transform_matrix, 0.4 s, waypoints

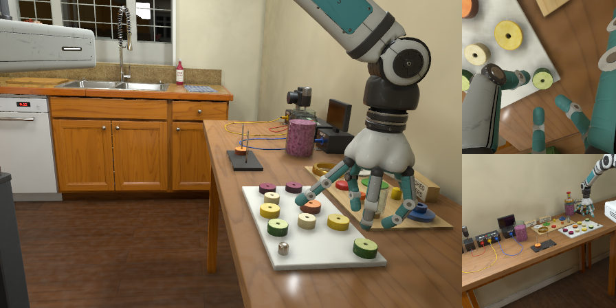R 747 110 86, -1 0 -100, 44 -90 0, 49, tips 0 -33 146, 112 -37 129, 19 26 147, -20 26 146, -111 -35 131. Camera 624 -451 341, -21 93 -30, 97 23 5
matrix: 0.898 0.440 -0.006 0.747 0.440 -0.898 0.001 0.110 -0.005 -0.003 -1.000 0.086; gripper: 0.049; thumb: 0.000 -0.033 0.146; index: 0.112 -0.037 0.129; middle: 0.019 0.026 0.147; ring: -0.020 0.026 0.146; little: -0.111 -0.035 0.131

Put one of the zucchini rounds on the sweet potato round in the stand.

matrix: 0.898 0.439 -0.001 0.752 0.439 -0.898 -0.002 0.101 -0.002 0.002 -1.000 0.080; index: 0.113 -0.037 0.130; middle: 0.019 0.026 0.146; little: -0.114 -0.036 0.128
